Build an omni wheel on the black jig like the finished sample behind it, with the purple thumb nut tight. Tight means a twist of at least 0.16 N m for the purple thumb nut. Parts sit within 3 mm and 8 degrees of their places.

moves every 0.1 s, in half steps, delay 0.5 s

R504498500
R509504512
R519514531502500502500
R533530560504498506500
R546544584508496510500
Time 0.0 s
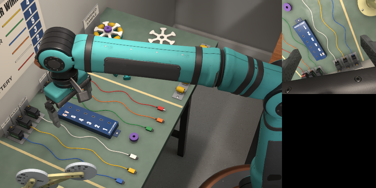C551 R444731423500600500437500422110

R555554605511492515500
R559560615515490519500
R561562619517490521500
R563564619517490523500
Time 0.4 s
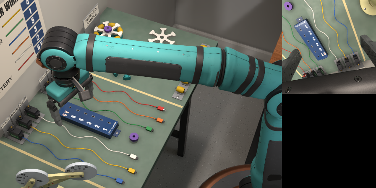C551 R445733425500600500437500422110

R563564621517490523500
R563564621517490523500
R561562621517490523500
R561562621517492523500
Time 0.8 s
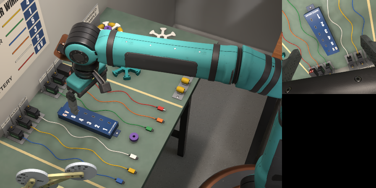C551 R453742442491599506441499420110

R561562619517492523500
R561562619517492523500
R561562619517490523500
R561564619517490523500
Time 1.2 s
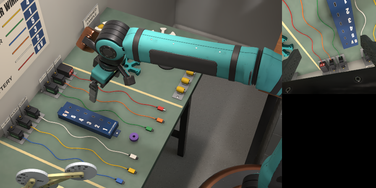C551 R462753462478597513446499416110

R561562617515492523500
R559558611513492521500
R550550596509496514500
R541538574506498508500
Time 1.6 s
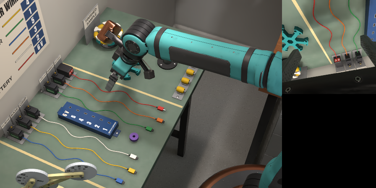C551 R471764482465592519450499413110

R526524547504500504500
R515512525
hold
hold
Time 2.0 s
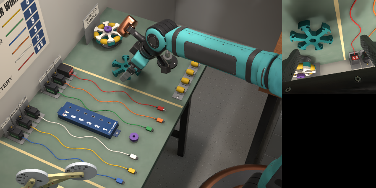C551 R480774501453585523455499411110

hold
R502498498
hold
hold
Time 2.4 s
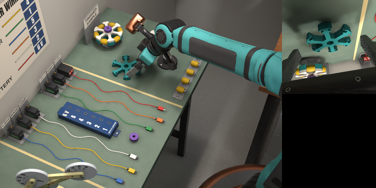C551 R484778509450583524456499410110

hold
hold
hold
R502496498
hold
hold
R502496498
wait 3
R488508505
R473518513
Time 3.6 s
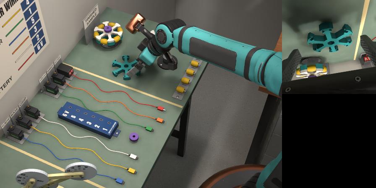C551 R485778509450583524455500410110

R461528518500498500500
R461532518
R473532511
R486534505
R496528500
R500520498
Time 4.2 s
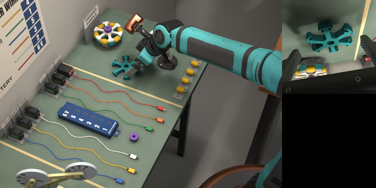C551 R482780510450583524455500410110

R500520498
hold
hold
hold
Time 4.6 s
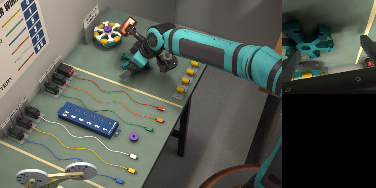C551 R478785512450583524456500410110

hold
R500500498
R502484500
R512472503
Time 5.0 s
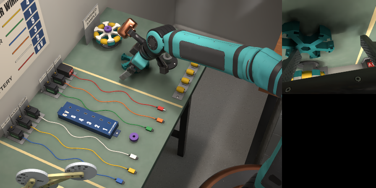C551 R478786512450582527456503410110

R528462507
R553466512496500502500
R573478517496500502500
R573490519
R561496517
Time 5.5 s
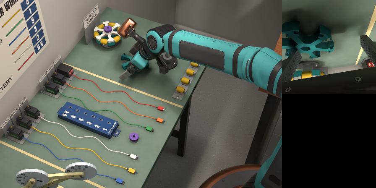C551 R478785512451583526456502410110

R538498512
hold
hold
hold
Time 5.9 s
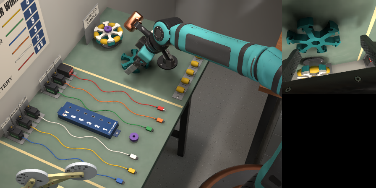C551 R484780515450583524456499410110

hold
R488504503
R475510511502502498500
R465516516
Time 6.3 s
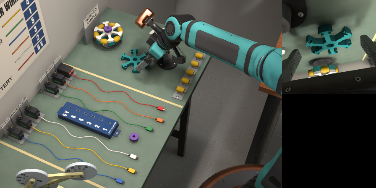C551 R492780517450583523456498410110

R465518518
R475524513
R488530505
R496528500
R500520498
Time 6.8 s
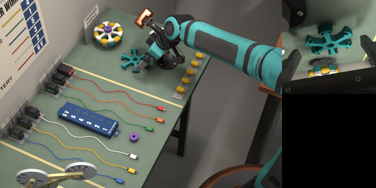C551 R491781518450583523456499410110

R500510498
hold
hold
hold
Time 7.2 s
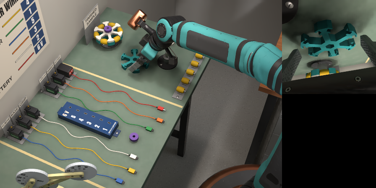C551 R486785521451584524455500410110

hold
R502498498502500500460
R502498498502500500460
R502498498500500500460
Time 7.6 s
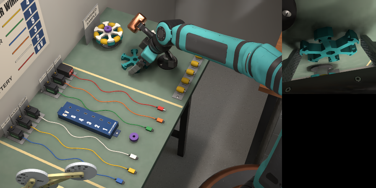C551 R486788520451584524455500410110

R500498500500500500490
R500492500500500500490
R500484500500500500490
R506468498
R514450497
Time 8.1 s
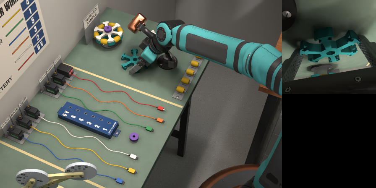C551 R486788520451583525455500410102

R532430495
R554412496
R576406495
R596414496500498500500
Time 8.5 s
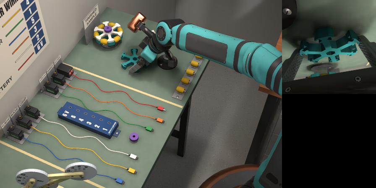C551 R486787521451584524455500410102

R602440495
R604470495
R592498496
R572518495
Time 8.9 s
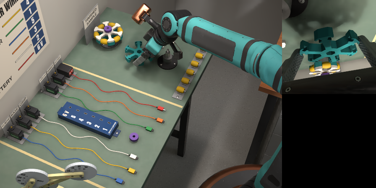C551 R491776520451583524456500410102

R548522496
R526516497
hold
hold
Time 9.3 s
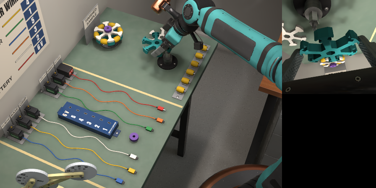C551 R508767520450583524456499410102

hold
hold
R502500498
R502504498
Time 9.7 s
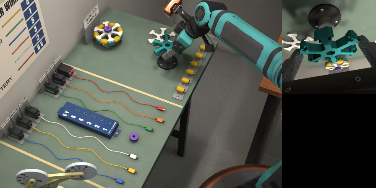C551 R516770520450583524456500410102

R502508498
R500510500
R500512500
R502512498
R502512498
R502512498
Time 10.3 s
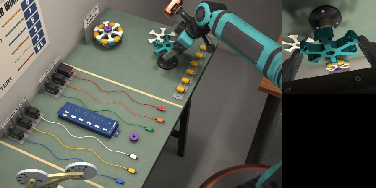C551 R516770520450584524456500410102

R500512498
R500512498
R502510498
R502512498
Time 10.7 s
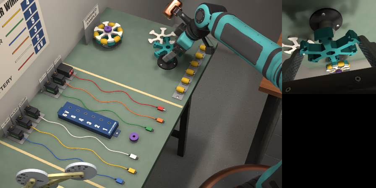C551 R516773520450584524456500410102

R502510498
R502510498
R502510498
R502512498
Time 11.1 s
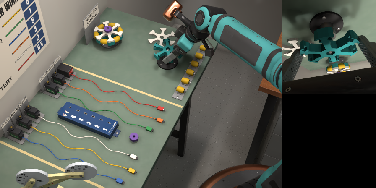C551 R516775520450584524456500410102

R502512498
R502512498
R502510498
hold
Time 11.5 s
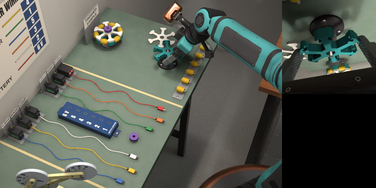C551 R516777520450583524456500410102

hold
hold
hold
hold
